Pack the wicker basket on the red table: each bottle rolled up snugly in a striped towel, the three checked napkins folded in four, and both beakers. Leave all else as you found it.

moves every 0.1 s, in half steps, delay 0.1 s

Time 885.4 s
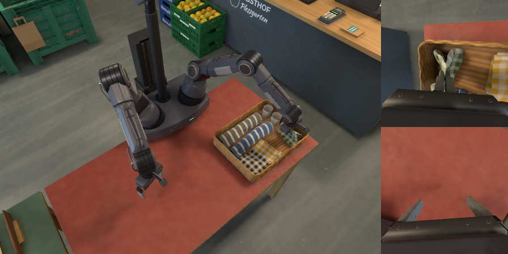C554 R456759361500600499444499417110e428658422 L634787451532592523425539446003e563686474

L479522488505500494500
L477522487505500492500
L477520487505500492500
L476520485505500494500
L477520485503500494500
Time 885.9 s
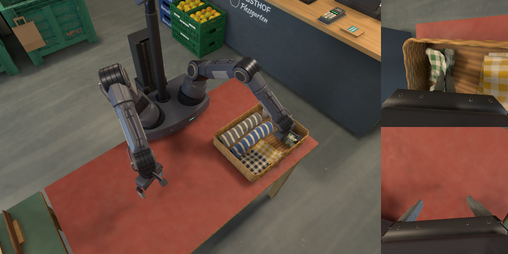C554 R456759361500600499444499417110e428658422 L628793447537589527428546448003e558690466

L477520485503500494500
L476518485503500494500
L477516487
L481512488502500498500
L487508492
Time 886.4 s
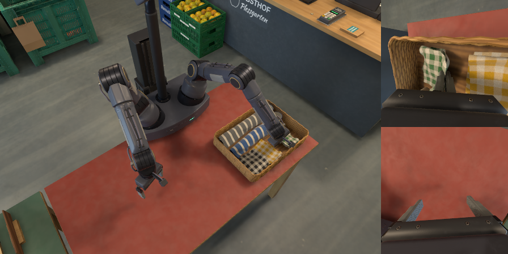C554 R456759361500600499444499417110e428658422 L622799443540587529430550449003e554693460

L491504495
L494502497
hold
hold
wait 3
L500498504
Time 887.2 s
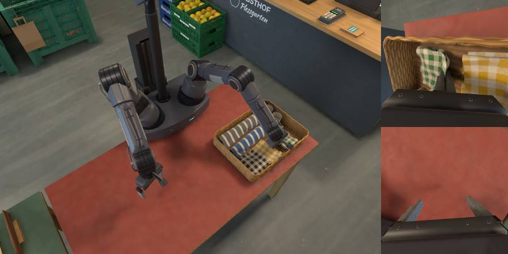C554 R456759361500600499444499417110e428658422 L621799442540587530430550450003e553693459

hold
hold
hold
L500500502500500500511
hold
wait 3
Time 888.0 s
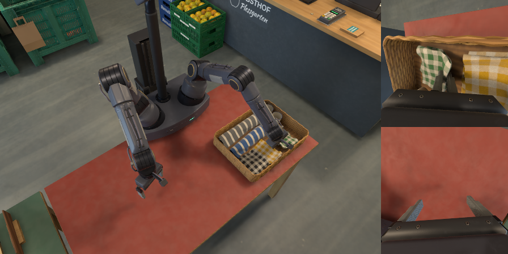C554 R456759361500600499444499417110e428658422 L621800442540587530430550450014e553693459

hold
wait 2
L496496498
L492496495
L487496492498500500500
L483494492
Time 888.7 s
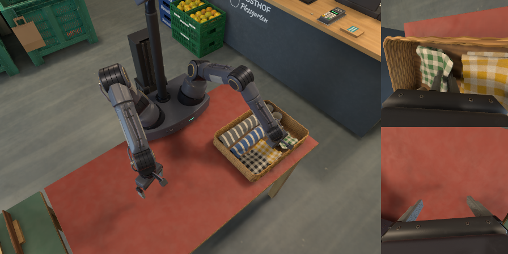C554 R456759361500600499444499417110e428658422 L621799442540587530430550450014e553693459

L483488490
L485486490498498502500
L487482492496498504500
L489478495495500506500
L492474503495500509500
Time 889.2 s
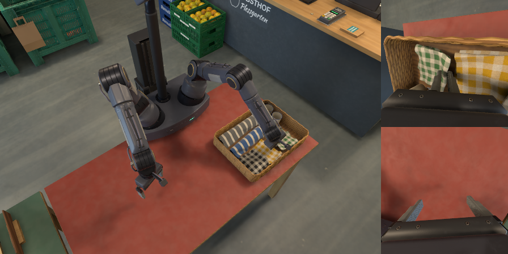C554 R456759361500600500444499417110e428658422 L616796439539588528429548448014e551689460

L499470512492500513500
L504470519490500515500
L507472523488500513500
L515482530488500513500
L522492537490500513500
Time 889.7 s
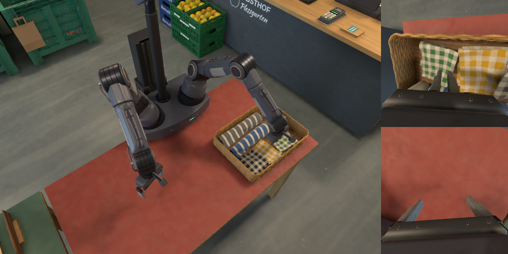C554 R456759361500600500444499417110e428658422 L617788442528594520424535445014e557682472

L528500539493500511500
L528502539493500511500
L528502541493500511500
L526502541493500509500
L521502532493500507500
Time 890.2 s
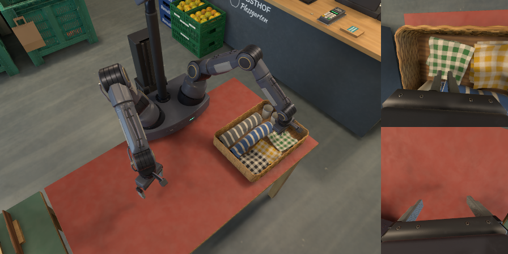C554 R456759361500600500444499417110e428658422 L624789453518598513421522443014e566682483

L513500524495500506500
L507500513498500504500
hold
hold
hold
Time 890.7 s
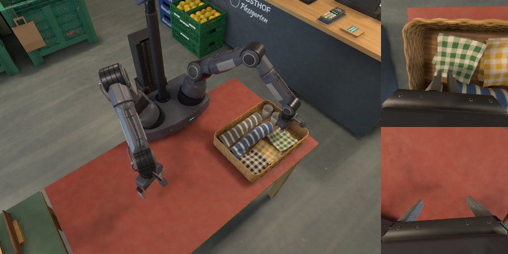C554 R456759361500600499444499417110e428658422 L627789457514599510420517442014e568682486

hold
hold
L496498500
hold
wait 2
L494492497496500500532
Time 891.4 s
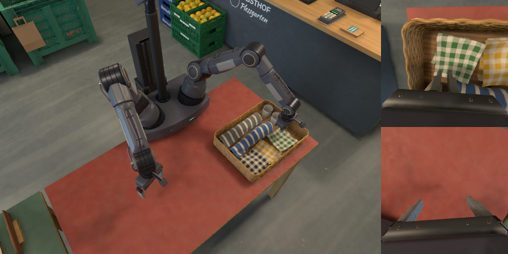C554 R456759361500600499444499417110e428658422 L627789457514599510420517442014e568682486

L489486491494500499500
L480478482490500499500
L471472475486502498500
L459468467482502498500
L452472460482502496500
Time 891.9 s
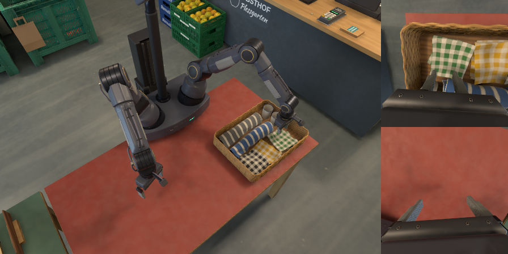C554 R456759361500600499444499417110e428658422 L622784452515599501420513441046e564676490

L445482456483502494500
L441490453483500494500
L441494453485500494500
L439496453485502494500
L439498455485502494500
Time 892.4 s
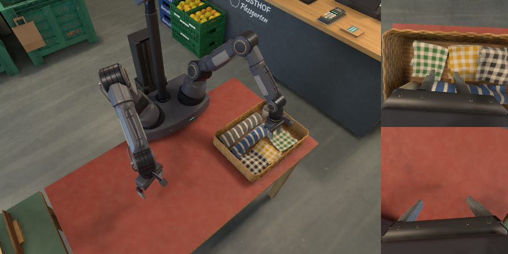C554 R456759361500600499444499417110e428658422 L607781439520597485420508441046e556669490

L439498453485502494500
L439496453485502494500
L439496455485500494500
L439498453483500492500
L439498453483502492500
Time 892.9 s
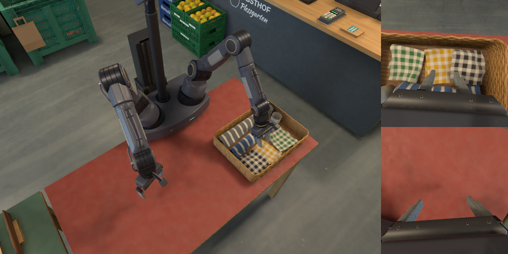C554 R456759361500600499444499417110e428658422 L592780427525593473420504440046e548666485

L441496455485502494500
L441496455487502494500
L446496460487502494500
L457498469489500495500
L470498479492500497500
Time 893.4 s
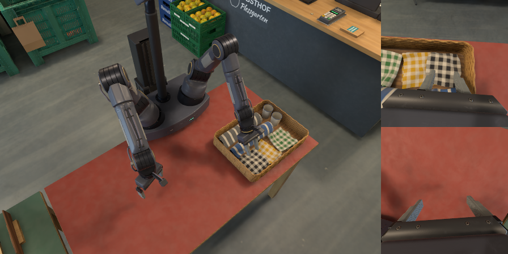C554 R456759361500600499444499417110e428658422 L575780413531586459419501441046e530665474

L479498486494500497500
L491498495
hold
hold
hold
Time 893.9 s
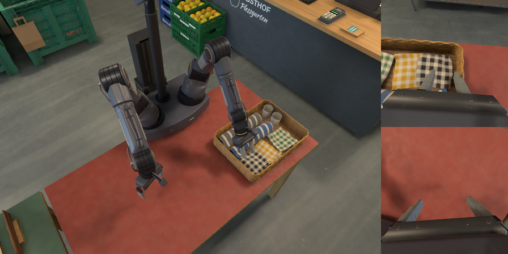C554 R456759361500600500444499417110e428658422 L571780410532584456419500441046e527665472

hold
L504500504501502506490
L509502507501504512500
L521502512502506520500
L526502515501510528500
L532500516500510532500
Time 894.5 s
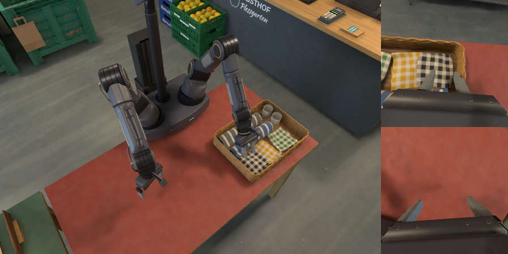C554 R456760361500600500444500417110e428658421 L574780412521587456418491444039e547667483

L532496516500510532500
L532496516500510532500
L532496516500510532500
L530498515502512532500
L528500515500512532500
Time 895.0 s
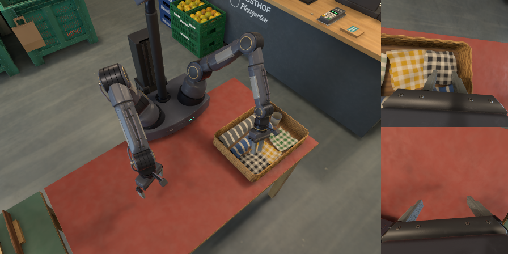C554 R456759361500600499444499417110e428658422 L583780416490590457419467451036e571679500

L528502515500508532500
L526506515500506532500
L525512513498506532500
L523520511496504532500
L521524510497502530500
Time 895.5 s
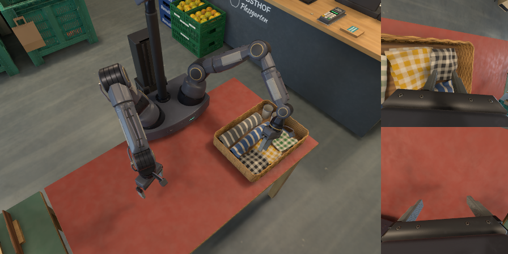C554 R456759361500600499444499417110e428658422 L591782419460582458429443458036e583695503

L521524510497502528500
L517524508497502526500
L513524508498502522500
L506522503499502512500
L498520500500500504500
